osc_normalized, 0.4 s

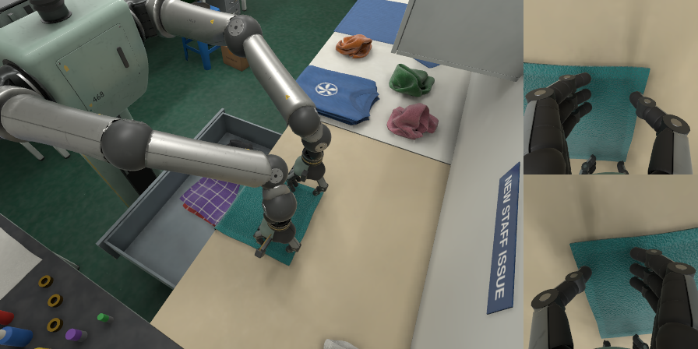R 689 -76 817, -2 2 -100, -100 1 2, 51, tips 0 -35 145, 23 34 146, 0 34 146, -23 34 146. L 683 133 822, -2 -2 -100, 100 0 -2, 52, tips 0 35 145, 23 -34 146, 0 -34 146, -23 -34 147. Base. Camera 832 -357 1592, -32 49 -81, 87 49 -4

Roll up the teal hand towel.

[0.007, -0.002, -0.003, 0.000, 0.000, 0.000, 0.18, 0.000, 0.000, 0.000, 0.000, 0.000, 0.000, 0.000, 0.000, 0.000, 0.000, 0.000, 0.000, 0.016, -0.003, -0.006, 0.000, 0.000, 0.000, 0.17, 0.000, 0.000, 0.000, 0.000, 0.000, 0.000, 0.000, 0.000, 0.000, 0.000, 0.000, 0.000, 0.000, 0.000, 0.000]
